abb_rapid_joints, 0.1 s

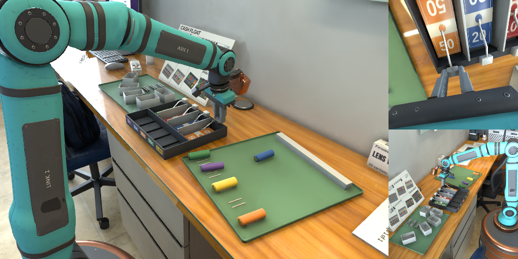R joints -22 3 110 5 57 9, 649 256 66, 13 13 -98, -20 97 11, 23. Camera 198 -577 561, 34 80 -50, 92 -39 0
MoveAbsJ [-22.1,3.2,109.9,5.1,57.1,8.5], vmax, fine, tool0;
g_MoveTo 23.2;

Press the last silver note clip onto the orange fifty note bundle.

MoveAbsJ [-22.2,3.1,110.1,5.0,56.9,8.8], vmax, fine, tool0;
g_MoveTo 0.2;
